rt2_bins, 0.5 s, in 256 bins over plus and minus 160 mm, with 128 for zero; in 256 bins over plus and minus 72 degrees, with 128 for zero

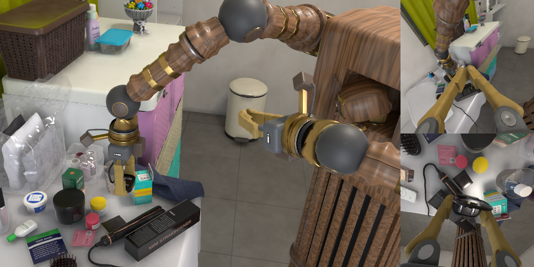R 537 -321 130, 0 0 -100, -74 -67 0, 52. L 420 -70 389, -8 -96 -26, -100 9 0, 0. Camera 915 388 759, -55 -65 -52, -79 61 7

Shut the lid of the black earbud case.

0 89 129 175 128 128 211 153 125 82 117 128 128 127 255
